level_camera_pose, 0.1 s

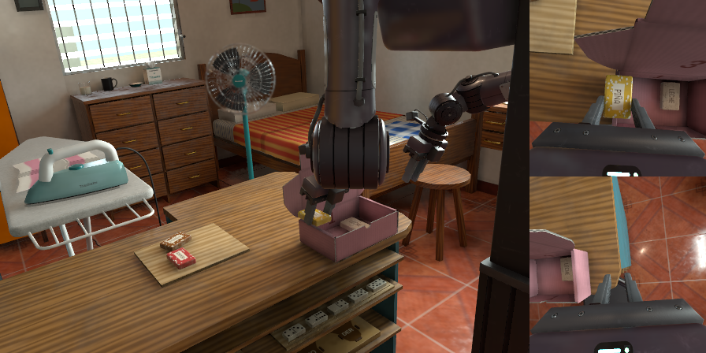R 368 442 1096, -33 93 19, 82 18 54, 24. L 90 454 924, -20 93 31, 84 0 54, 48. Base. Camera 553, -3 35 94, 100 9 0
R592610524467593519582518554024 L523613481480593531584500554048 B500500500

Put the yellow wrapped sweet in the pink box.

L532615488480593531584500555046
